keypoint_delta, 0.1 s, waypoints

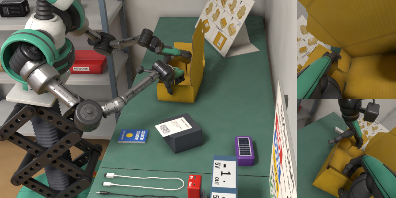R 27 922 1565, 9 97 22, 32 -24 92, 34, tips 15 23 124, 23 72 125, 6 71 125, -10 41 62, -22 40 56. L 53 930 1733, 12 99 3, -94 13 -32, 96, tips 15 37 106, 21 -129 107, 4 -131 108, -13 -131 104, -30 -124 84. Base. Camera 982, -4 53 85, 100 8 0

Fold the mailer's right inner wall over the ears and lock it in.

R508497517493497481483515451t500505499i500498499m500496500r500500500l500500500 L507513500484494499485508499t500499501i499519510m501500500r500500500l500500499 B500500500
